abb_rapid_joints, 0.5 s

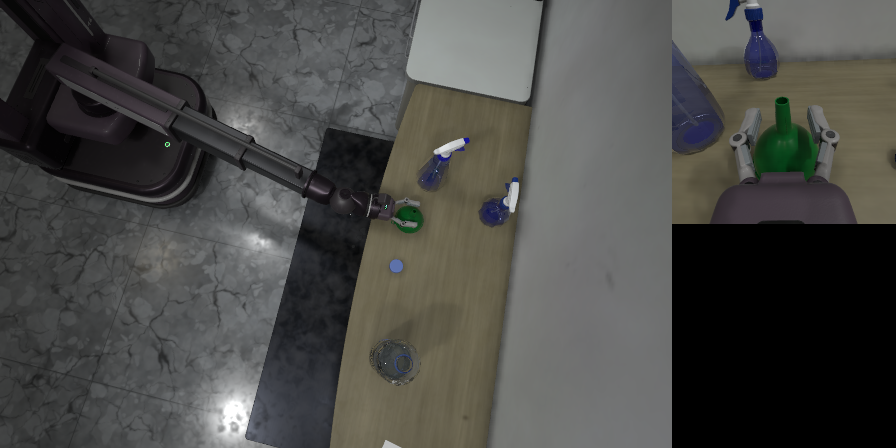R joints 14 191 169 77 -17 102, 1060 -190 57, 100 5 -6, 5 -100 0, 46. Torso joints 70. Camera 925 -548 1177, -6 25 -97, 97 23 0
MoveAbsJ [13.8,190.9,169.0,77.3,-17.2,102.2], vmax, fine, tool0;
g_MoveTo 45.9;
Set_torso [70.0];

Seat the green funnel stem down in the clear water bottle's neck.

MoveAbsJ [13.8,190.9,169.0,77.6,-17.1,101.9], vmax, fine, tool0;
g_MoveTo 0.0;
